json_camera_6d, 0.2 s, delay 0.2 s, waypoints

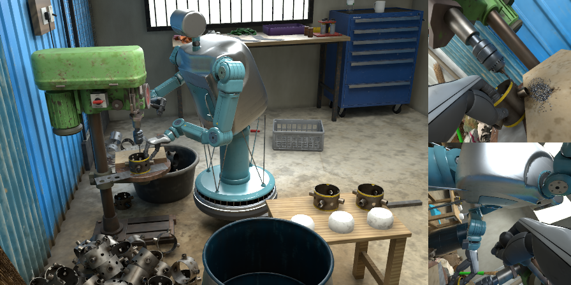R -292 -154 2200, -1 80 -60, 57 -49 -66, 0, tips 11 47 121, 19 45 124, 4 52 127. L -327 76 2052, -35 93 13, 75 20 63, 0, tips 15 -39 124, 21 -53 125, 5 -56 125. Base. Camera 897, -4 -92 -38
{"right": {"position": [-0.292, -0.154, 2.200], "rotation": [0.819, 0.350, 0.455, 0.574, -0.491, -0.655], "gripper": 0.000, "thumb": [0.011, 0.047, 0.121], "index": [0.019, 0.045, 0.124], "middle": [0.004, 0.052, 0.127]}, "left": {"position": [-0.327, 0.076, 2.052], "rotation": [-0.557, -0.316, 0.768, 0.752, 0.201, 0.628], "gripper": 0.000, "thumb": [0.015, -0.039, 0.124], "index": [0.021, -0.053, 0.125], "middle": [0.005, -0.056, 0.125]}, "base": [0.000, 0.000, 0.000]}

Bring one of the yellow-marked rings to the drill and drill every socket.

{"right": {"position": [-0.297, -0.152, 2.205], "rotation": [0.813, 0.352, 0.463, 0.582, -0.493, -0.647], "gripper": 0.000, "thumb": [0.020, 0.058, 0.117], "index": [0.019, 0.038, 0.121], "middle": [0.004, 0.042, 0.121]}, "left": {"position": [-0.327, 0.076, 2.052], "rotation": [-0.557, -0.315, 0.768, 0.749, 0.209, 0.629], "gripper": 0.000, "thumb": [0.018, -0.049, 0.120], "index": [0.020, -0.047, 0.123], "middle": [0.004, -0.053, 0.124]}, "base": [0.000, 0.001, 0.000]}
